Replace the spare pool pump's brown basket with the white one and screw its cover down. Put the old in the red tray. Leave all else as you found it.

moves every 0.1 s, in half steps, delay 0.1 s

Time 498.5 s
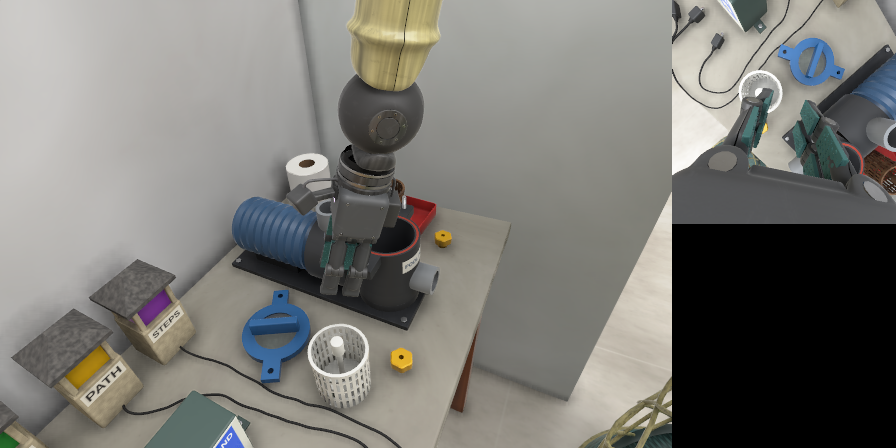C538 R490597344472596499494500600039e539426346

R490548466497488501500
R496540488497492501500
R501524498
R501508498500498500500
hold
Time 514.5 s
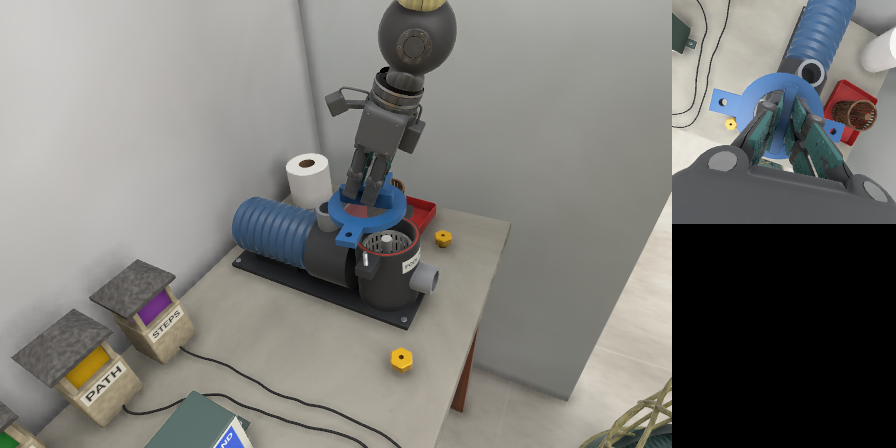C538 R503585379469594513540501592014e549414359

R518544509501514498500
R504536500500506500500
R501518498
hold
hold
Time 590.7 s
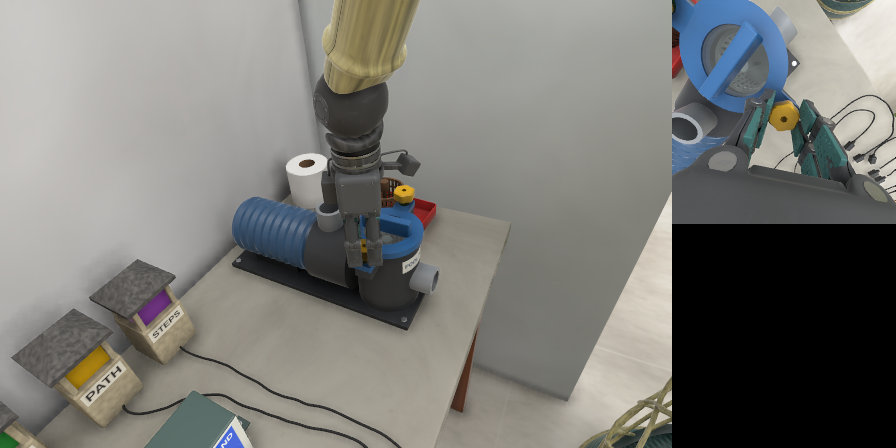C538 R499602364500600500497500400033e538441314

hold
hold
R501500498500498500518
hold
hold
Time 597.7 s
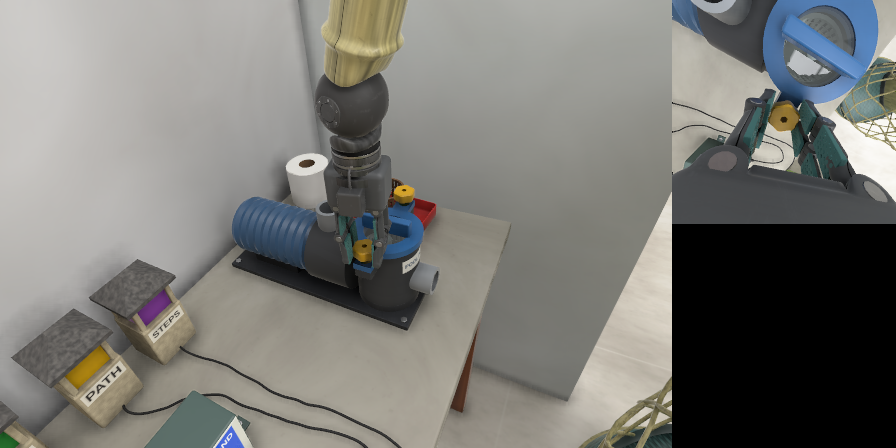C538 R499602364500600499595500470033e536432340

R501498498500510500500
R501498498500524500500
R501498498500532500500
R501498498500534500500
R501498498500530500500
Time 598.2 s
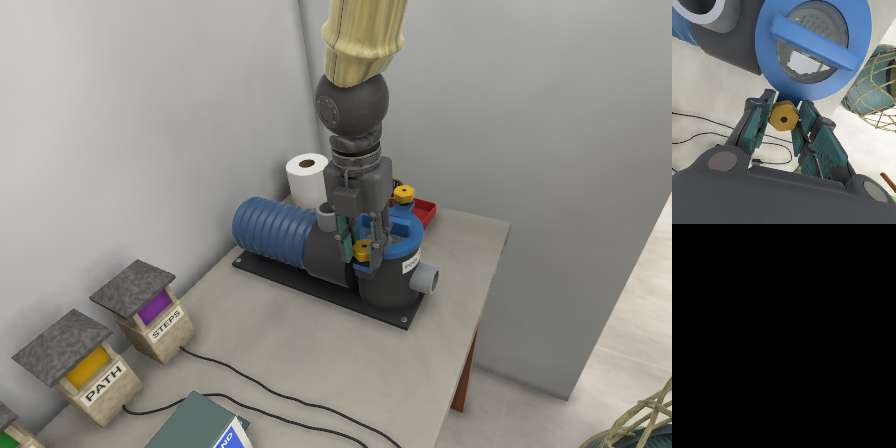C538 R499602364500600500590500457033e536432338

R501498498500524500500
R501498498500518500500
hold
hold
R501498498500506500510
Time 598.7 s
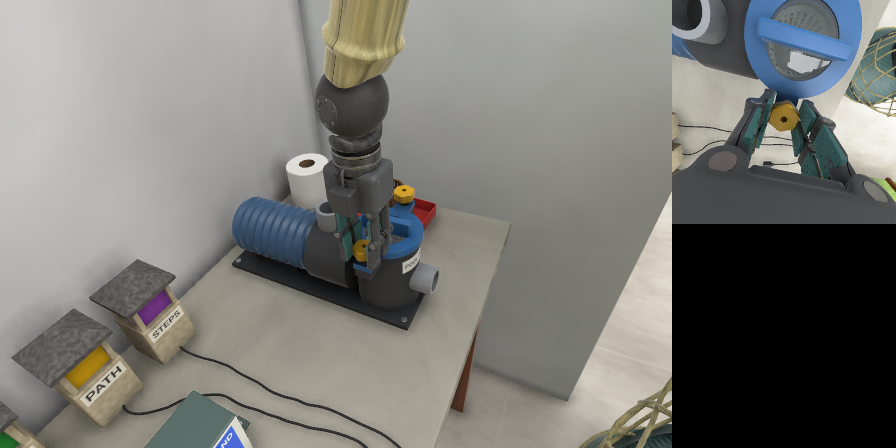C538 R499602364500600500584500446033e536433335

hold
R500500500500504500515
hold
R500498500
R500482500
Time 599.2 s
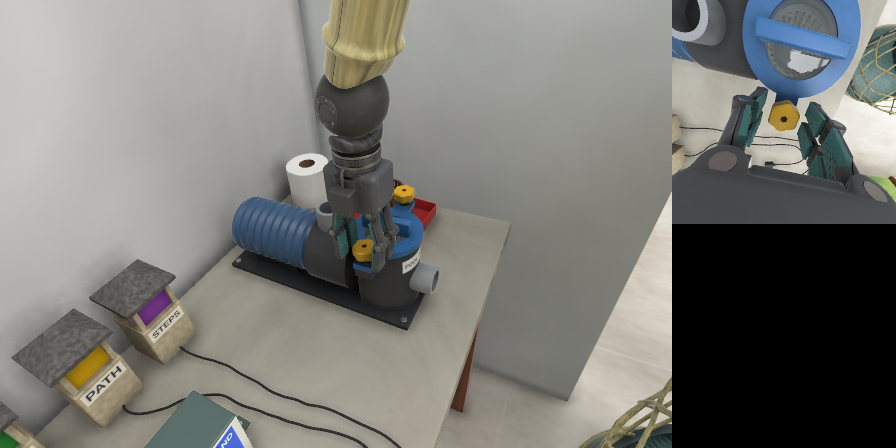C538 R499602364499600500583500445051e536433335

R501466498499502502505
R501450498499500506500
R503440499500500512510
R500424500500500519500
R500414500500500526509
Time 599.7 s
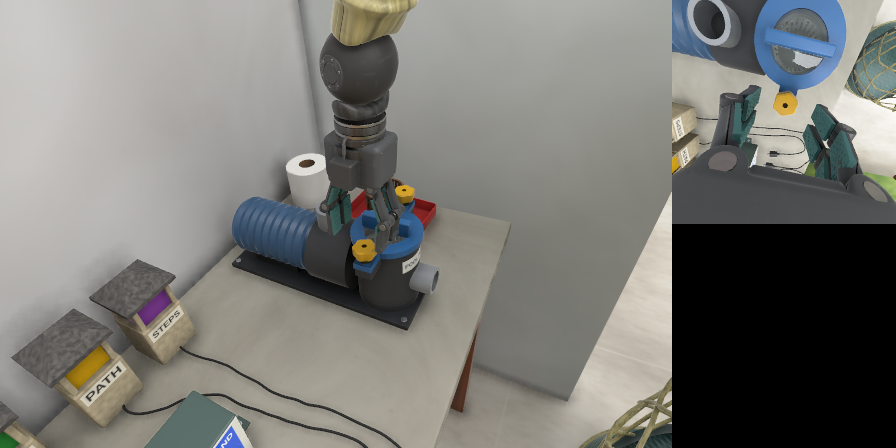C538 R499590363493600499583506444067e542424336

R507418500500500526500
R516432501500500523503
R521456501500500519500
R522478499500500512500
R513492498499500506500
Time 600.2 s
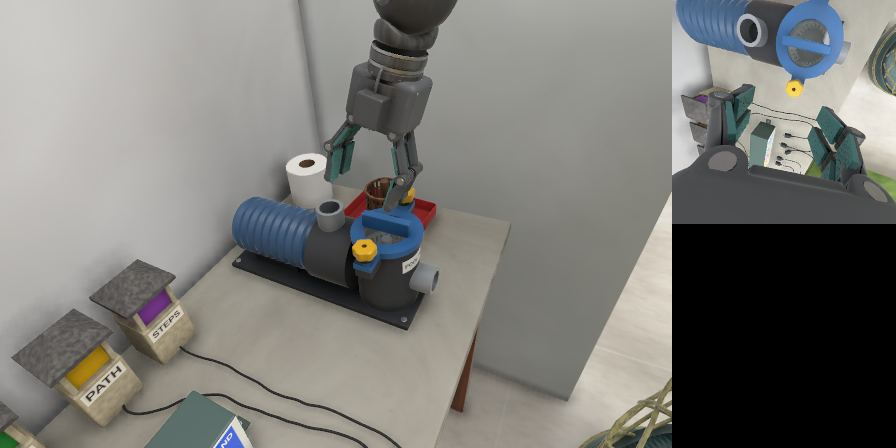C538 R503572364471596500579524444080e560403368

hold
R499500497500500500500
hold
hold
hold
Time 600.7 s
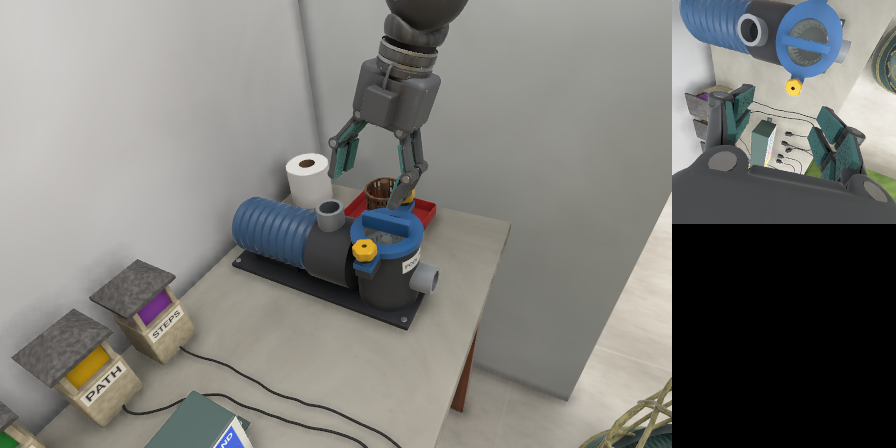C538 R503572363470595499579525444080e561403372

hold
hold
hold
hold
hold
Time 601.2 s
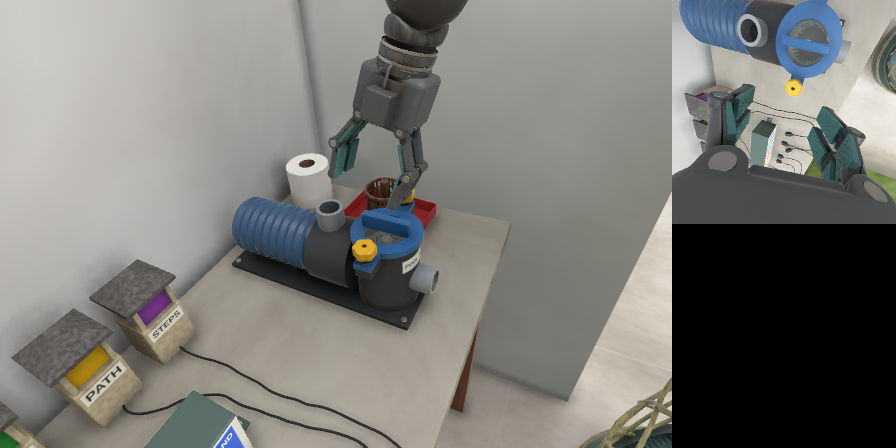C538 R503572364470595499579524444080e561403372

hold
hold
hold
hold
hold
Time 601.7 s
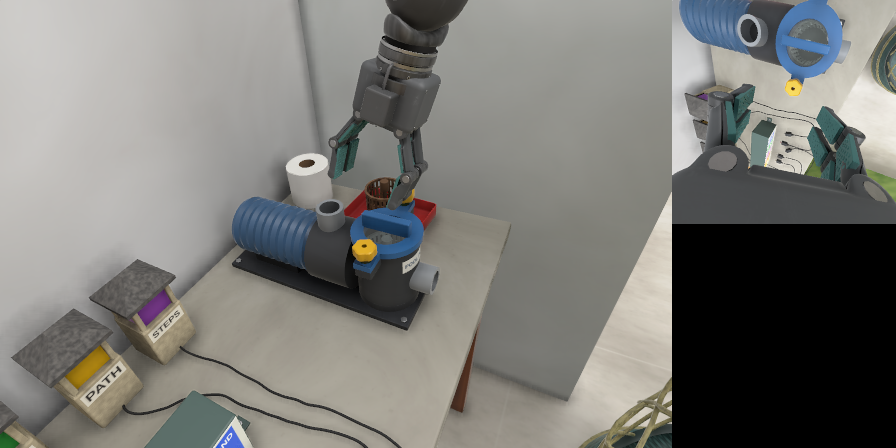C538 R503572364470595499579524444080e561403371

done
